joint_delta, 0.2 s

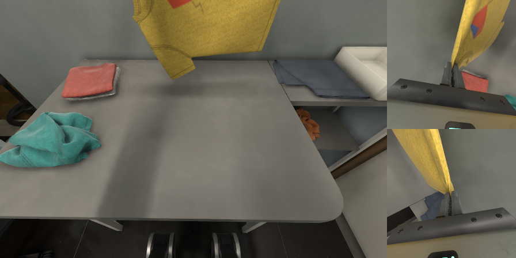R joints 117 23 -95 44 -91 75 -68, 687 -240 1139, 64 0 -77, 77 -1 64, 4. L joints 123 9 -115 37 -72 69 -65, 691 146 1142, 64 0 -77, -77 1 -64, 4. Torso joints 307. Base. Head 0 50. Camera 117 0 1176, 64 0 -77, 0 -100 0

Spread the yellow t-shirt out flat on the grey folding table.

R500501500502499499501498 L501501500502499499501497 B500500500
